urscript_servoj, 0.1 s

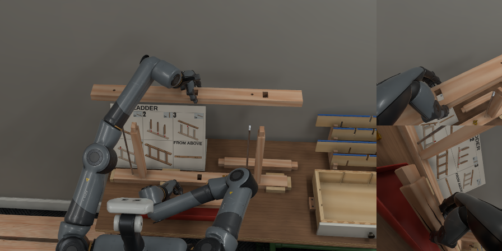R joints 86 40 -99 124 45 -102 93, 484 -57 84, 2 -52 -85, 100 3 1, 38, tips 17 18 124, 26 72 124, 6 72 125, -14 43 56. L joints 125 20 -70 25 -85 81 -138, 639 -133 531, 0 -31 -95, -100 0 0, 51, tips 17 -18 123, 27 -86 124, 6 -86 124, -14 -43 56. Torso joints 524. Base. Camera -587 -267 1692, 68 9 -73, 8 -100 -5
servoj([1.5002, 0.7044, -1.7234, 2.1675, 0.7887, -1.7879, 1.6308]) # right
rq_move(155) # right
set_thumb([0.017, 0.018, 0.124]) # right
set_index([0.026, 0.072, 0.124]) # right
set_middle([0.006, 0.072, 0.125]) # right
set_ring([-0.014, 0.043, 0.056]) # right
servoj([2.1769, 0.3449, -1.2204, 0.4277, -1.4873, 1.4223, -2.4153]) # left
rq_move(120) # left
set_thumb([0.017, -0.018, 0.123]) # left
set_index([0.027, -0.086, 0.124]) # left
set_middle([0.006, -0.086, 0.124]) # left
set_ring([-0.014, -0.043, 0.056]) # left
set_torso([0.524])
set_base([0.000, 0.000, 0.0000])

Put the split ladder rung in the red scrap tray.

servoj([1.4961, 0.6890, -1.7272, 2.1505, 0.7941, -1.7968, 1.6316]) # right
rq_move(194) # right
set_thumb([0.020, 0.051, 0.114]) # right
set_index([0.025, 0.055, 0.120]) # right
set_middle([0.006, 0.055, 0.119]) # right
set_ring([-0.013, 0.043, 0.056]) # right
servoj([2.1784, 0.3511, -1.2199, 0.4358, -1.4873, 1.4238, -2.4123]) # left
rq_move(158) # left
set_thumb([0.022, -0.050, 0.114]) # left
set_index([0.027, -0.070, 0.123]) # left
set_middle([0.005, -0.069, 0.121]) # left
set_ring([-0.013, -0.042, 0.056]) # left
set_base([0.000, 0.000, 0.0003])
